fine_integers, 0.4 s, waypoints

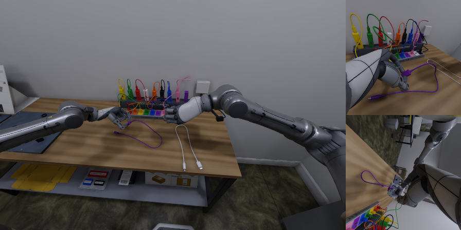R 524 52 201, 52 71 -48, -79 61 4, 15, tips 15 28 134, 17 73 136, 7 47 80, -11 43 71. L 559 265 90, -13 -67 -73, -98 19 0, 3, tips 18 -39 122, 19 -66 123, 7 -49 67, -11 -46 60. Base. Head 4 42. Camera 138 7 555, 74 5 -67, 7 -100 0
52421,5218,20105,-9238,19162,5934,1545,1490,2834,13423,1674,7283,13566,693,4715,8047,-1075,4339,7150,55875,26541,8977,15837,-19252,6160,260,1771,-3852,12194,1901,-6589,12289,692,-4875,6744,-1069,-4611,6037,0,0,0,742,7369

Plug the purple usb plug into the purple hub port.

51259,9326,20740,-11371,17181,7623,1501,1533,2868,13443,1663,7292,13564,687,4659,8072,-1077,4337,7099,54224,24024,12853,13260,-17465,7577,0,1940,-5303,11663,2124,-5187,11653,694,-4830,6719,-1067,-4614,6029,4,19,1,730,7369
